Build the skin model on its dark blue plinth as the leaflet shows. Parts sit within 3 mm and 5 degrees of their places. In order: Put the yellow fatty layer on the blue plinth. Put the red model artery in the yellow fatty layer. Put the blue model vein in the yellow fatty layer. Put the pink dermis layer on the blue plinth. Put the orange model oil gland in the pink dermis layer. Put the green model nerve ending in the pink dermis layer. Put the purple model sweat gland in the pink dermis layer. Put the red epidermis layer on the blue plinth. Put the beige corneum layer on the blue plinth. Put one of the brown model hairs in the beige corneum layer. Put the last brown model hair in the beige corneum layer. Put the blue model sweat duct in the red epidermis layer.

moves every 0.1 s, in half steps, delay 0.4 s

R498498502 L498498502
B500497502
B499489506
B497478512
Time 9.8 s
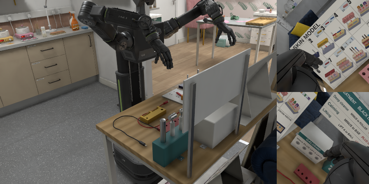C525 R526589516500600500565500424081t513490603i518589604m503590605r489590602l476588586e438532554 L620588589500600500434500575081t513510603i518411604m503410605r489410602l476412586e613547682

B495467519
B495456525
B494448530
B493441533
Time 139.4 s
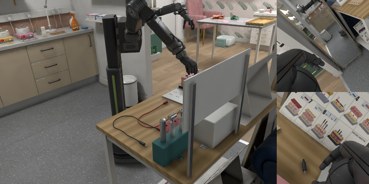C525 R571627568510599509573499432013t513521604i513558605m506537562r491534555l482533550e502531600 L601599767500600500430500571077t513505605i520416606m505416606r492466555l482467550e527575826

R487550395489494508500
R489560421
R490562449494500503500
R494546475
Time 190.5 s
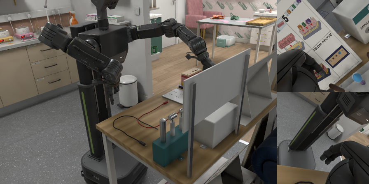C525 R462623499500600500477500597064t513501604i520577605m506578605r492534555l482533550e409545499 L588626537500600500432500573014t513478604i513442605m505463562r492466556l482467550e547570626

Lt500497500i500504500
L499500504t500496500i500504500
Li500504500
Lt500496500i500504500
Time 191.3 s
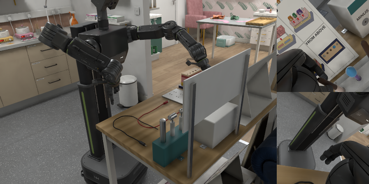C525 R462623499500600500477500597064t513501604i520577605m506578605r492534555l482533550e409546499 L588632538500600500432500573002t513471604i513451605m505463562r492466556l482467550e547572625

Lt502488496i502511495m500500497r500500497
Lt502488496
Lt502487496i502511496m500500497r500500498l500500498
Lr500500498
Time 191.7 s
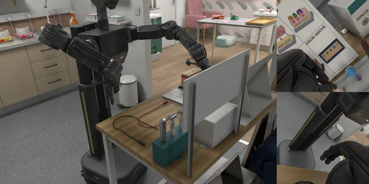C525 R462623499500600500477500597064t513501604i520577605m506578605r492534555l482533550e409546499 L588632538500600500432500573001t512471605i513452606m505463562r492466556l482467550e547572625

L499498504m500500497r500500498l500500498
Lt501489496r500500498l501500498
hold
Lm500500498r500500498l500499498
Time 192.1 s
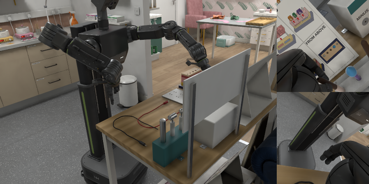C525 R462623499500600500477500597064t513501604i520577605m506578605r492534555l482533550e409546499 L588632538500600500432500573000t513469604i514453605m505463558r492466552l482467547e547572625

L499482504
L499452504
L497420517t502489496m500500498r500499498l500499499
L496396537
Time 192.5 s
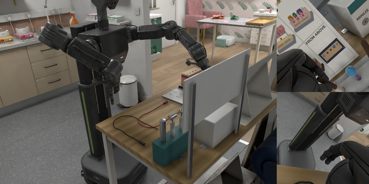C525 R462623499500600500477500597064t513501604i520577605m506578605r492534555l482533550e409546499 L588632538500600500432500573000t513469604i514453605m505463556r492466550l483467545e547572625

L495396568
L492410599e514438601
L491432621500500498500m500500499r499499499l500500499
L490450635
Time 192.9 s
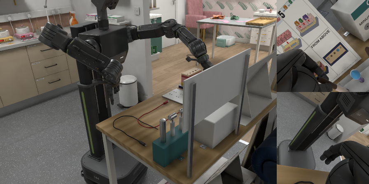C525 R462623499500600500477500597064t513501604i520577605m506578605r492534555l482533550e409546499 L588623539500600500432500573000t513469604i514453605m505463554r492466548l482465544e547567628

L489464642
L487472646500500500500
L488480648e489494644
L488482648500500500500e480502641
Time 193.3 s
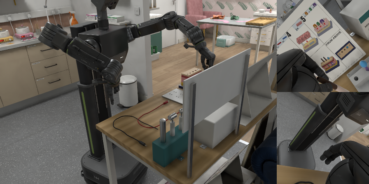C525 R462623499500600500477500597064t513501604i520577605m506578605r492534555l482533550e409546499 L586610558502600499431502573000t513469604i514453605m505463553r491465547l482465543e550558645

L489486642e473510634
L489490631e470520625
L490500613500500500500e472526602
L492514586e476526579
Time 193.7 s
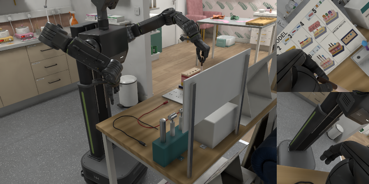C525 R462623499500600500477500597064t513501604i520577605m506578605r492534555l482533550e409545499 L585606580503600499431503573000t513469604i514453605m505463553r491465547l482465543e549557668

L493520558e484520549
L497516531
hold
hold
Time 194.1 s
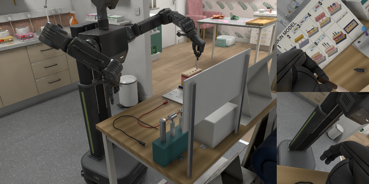C525 R462623499500600500477500597064t513501604i520577605m506578605r492534555l482533550e409546499 L584606597503600498431504573000t513469604i514453605m505463553r491465547l482465543e544560686

hold
hold
L498502502
L496506503498502500500
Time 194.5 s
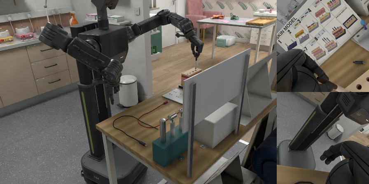C525 R462623499500600500477500597064t513501604i520577605m506578605r492534555l482533550e409546499 L584608599503600499431503573000t513469604i514453605m505463553r491465547l482465543e543562689

L496510503498502498500
L496514503
L498514502
L498514500
L498514500
L498514500
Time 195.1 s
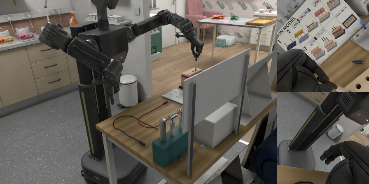C525 R462623499500600500477500597064t513501604i520577605m506578605r492534555l482533550e409546499 L583609600503600498432504573000t513469604i514453605m505463553r491465547l482465543e543562690

hold
hold
hold
hold
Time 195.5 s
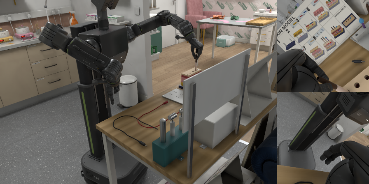C525 R462623499500600500477500597064t513501604i520577605m506578605r492534555l482533550e409546499 L583612599504600498432504573000t513469604i514453605m505463553r491465547l482465543e543563690

hold
hold
L498498500
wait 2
L498512500
L498526500
L498540500
L498544500
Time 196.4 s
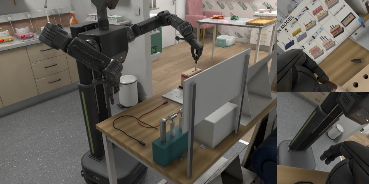C525 R462623499500600500477500597064t513501604i520577605m506578605r492534555l482533550e409546499 L583612599504600498432504573000t513469604i514453605m505463553r491465547l482465543e543564690

L498542502
L496538503
L496532503
L498524502
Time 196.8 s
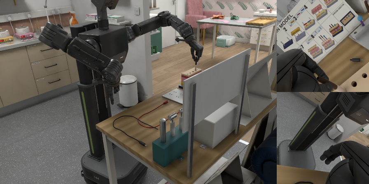C525 R462623499500600500477500597064t513501604i520577605m506578605r492534555l482533550e409546499 L583616599504600498432504573000t513469604i514453605m505463553r491465547l482465543e544565689

L498516502
hold
hold
hold
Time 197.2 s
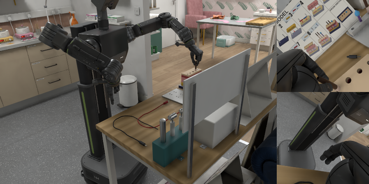C525 R462623499500600500477500597064t513501604i520577605m506578605r492534555l482533550e409546499 L583623599504600498432504573000t513469604i514453605m505463553r491465547l482465543e545567689

Lt501492498i501509497r500499500
Lt500497499i500503499
Lt500501500i500499500r500501500
Lt500501500r500501500
Lt500502500i500498500
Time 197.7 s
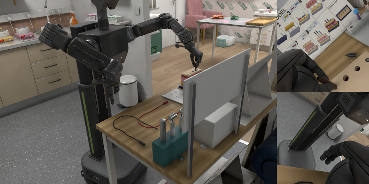C525 R462623499500600500477500597064t513501604i520577605m506578605r492534555l482533550e409546499 L583624599504600498432504573001t513470604i513452606m505463553r491464547l482465543e545568689

Lt500502500i500498500
Lt500505500i499494500m500500501r500500501l500500501
Lt500504500i499495500m500502503r500500503l501502502
Lm500501506r500501503l500501503
Lm500500504r500501506l501502504
Lm500500503l500501505
Lm500500502
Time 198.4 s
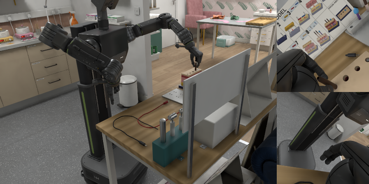C525 R462623499500600500477500597064t513501604i520577605m506578605r492534555l482533550e409546499 L583624599504600498432504573007t513475604i513447606m505463554r492465548l482466543e545568689

Lm500500502r500500502
Lm500500502r500500502
Lm500500502
Lm500500502
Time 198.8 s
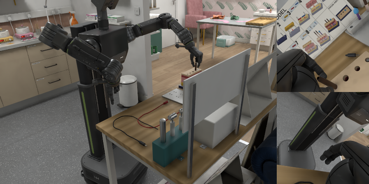C525 R462623499500600500477500597064t513501604i520577605m506578605r492534555l482533550e409546499 L583624599504600498432504573009t513476604i513445606m505464560r492466555l482468549e545568689

Lm500500502
L498494500t500503500i500498500
L498464500t500508500i500493500m500499501e498484498
L497434494i500493500e495470497
L492424463500504500500
L486434425500508500500
L482458389500514502500
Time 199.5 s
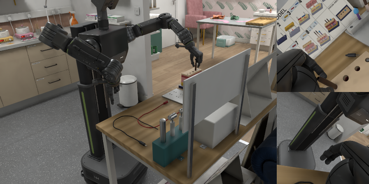C525 R462623499500600500477500597064t513501604i520577605m506578605r492534555l482533550e409546499 L583622599504600498432504573015t513480604i513441606m505464562r492466556l482468549e545567689

L479478370502516502500
L477492362502518502500e526476372
L475498360500518500500e519482369
L473498360500518500500
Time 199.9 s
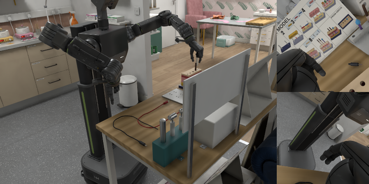C525 R462623499500600499477500597064t513501604i520577605m506578605r492534555l482533550e409545499 L582613590503600498435504575020t513483604i513438606m505463562r492466556l482468549e546561682

L473498360500518500500
L475498360500518500500
L475500360500518502500
L477502360500518502500e483524361
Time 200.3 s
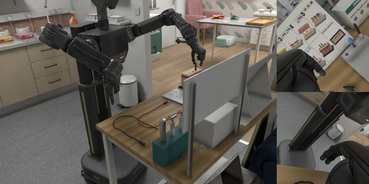C525 R462623499500600500477500597064t513501604i520577605m506578605r492534555l482533550e409546499 L579612569502600499442502581021t513484604i513438606m505463562r492466556l482468549e550558662

L475506360500518500500e473528359
L476514366500518500500e463536362
L478526378498516500500
L483542406498512500500
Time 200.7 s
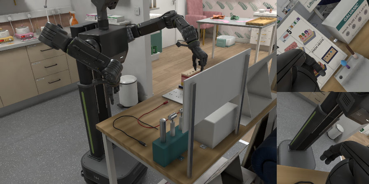C525 R462623499500600500477500597064t513501604i520577605m506578605r492534555l482533550e409546499 L575612547500600500450500587021t513484604i513438606m505463562r492466556l482468549e549560641

L489550435498508498500
L495542466
hold
L500510498
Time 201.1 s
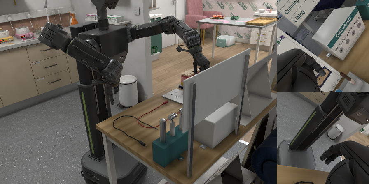C525 R462623499500600500477500597064t513501604i520577605m506578605r492534555l482533550e409545499 L571616525499600501459499591021t513484604i513438606m505463562r492466556l482468549e544566621

hold
hold
hold
hold
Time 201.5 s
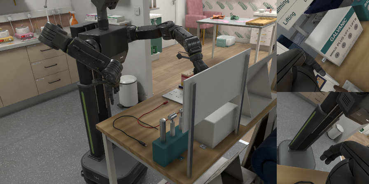C525 R462623499500600500477500597064t513501604i520577605m506578605r492534555l482533550e409545499 L571620522500600500460500592021t513484604i513438606m505463562r492466556l482468549e542570616

hold
L499498506
hold
L499498506
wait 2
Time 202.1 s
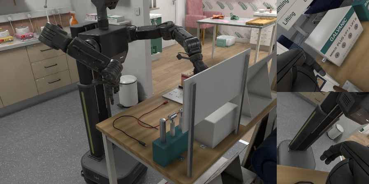C525 R462623499500600500477500597064t513501604i520577605m506578605r492534555l482533550e409546499 L571620522501600500460500592021t513484604i513438606m505463562r492466556l482468549e542571616

L499516504500502502500t500497500i500504500
L497532505t500495500i500506500
L497546505t500495500i500506500
L497550505t500495500i500506500
L499546504t499496500i500506500
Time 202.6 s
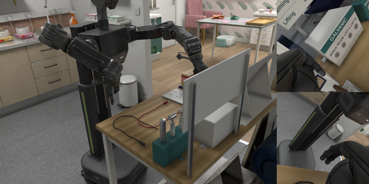C525 R462623499500600500477500597064t513501604i520577605m506578605r492534555l482533550e409546499 L571621522500600500460500592020t513483604i513438606m505463562r492466556l482468549e542571616

L497540505t499496500i500506500
L499526504t500496500i501507500
Lt500496500i501507500
Lt500496500i501507500
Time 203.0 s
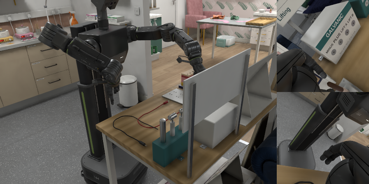C525 R462623499500600500477500597064t513501604i520577605m506578605r492534555l482533550e409546499 L571628522500600501461499592010t513477604i513446606m505463562r492466556l482468549e543575616

Lt500496500i501507499
Lt500499500i500503499
Lt501495499i501506498r500500499
Lt501490496i501510496m500500497r500500498l501499498
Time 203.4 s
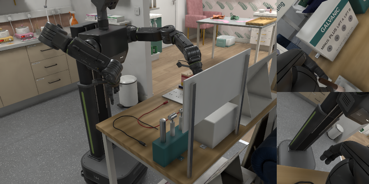C525 R462623499500600500477500597064t513501604i520577605m506578605r492534555l482533550e409546499 L571632522500600501461499592003t513473604i514453606m505463562r492466556l482468549e543577616

Lt501487495i502513495
L498494502t501488496r500500497
L498468502t501488496i502513495m500500497l500500498e495482497
L499436506r500500498e496464503
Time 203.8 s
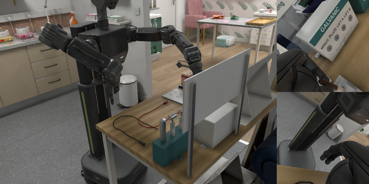C525 R462623499500600500477500597064t513501604i520577605m506578605r492534555l482533550e409546499 L571632522500600501461499592001t513473605i514455606m505463562r492466555l482467549e543577616

L500406524500504500500m500500497r500500498l500500498
L502392548500506500500
L507400582502512500500m500500497r500500498l500499498
L509416608502514500500
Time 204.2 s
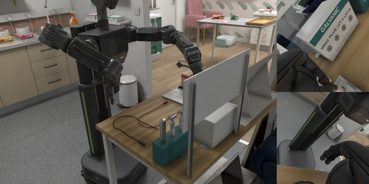C525 R462623499500600500477500597064t513501604i520577605m506578605r492534555l482533550e409546499 L571630522500600500461499592000t512472604i514455606m505463558r492466552l482467547e543574616

L513438628502518502500m500500498r500500498l500499498e536466624
L512454638502520502500e531476631
L513468642502520502500t502488496m500499498r500499498e525488632
L511476644502520502500e518500635
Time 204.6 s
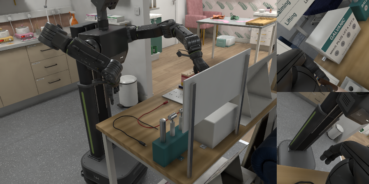C525 R462623499500600500477500597064t513501604i520577605m506578605r492534555l482533550e409546499 L572615529500600501464499593000t512472604i514455606m505463555r492466550l482466545e546566626

L514482646502520502500e511510632
L514484648502520502500e503514629
L514486648502522502500e496518624
L514488646502520502500e489520617
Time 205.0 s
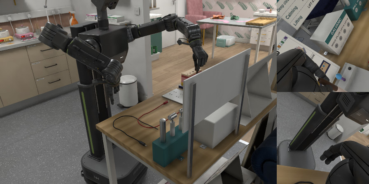C525 R462623499500600500477500597064t513501604i520577605m506578605r492534555l482533550e409546499 L574608550501600501473499596000t512472604i514455606m505462553r492466548l482465543e551562647

L512492636502520502500e483520608
L512498624502518502500
L508508598502514502500
L506518572502510502500
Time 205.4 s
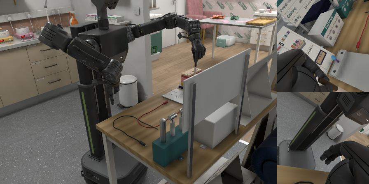C525 R462623499500600500477500597064t513501604i520577605m506578605r492534555l482533550e409546499 L576605575501600502485498599000t512472604i514455606m505462552r492466548l482465543e551565668

L503520542
hold
hold
hold
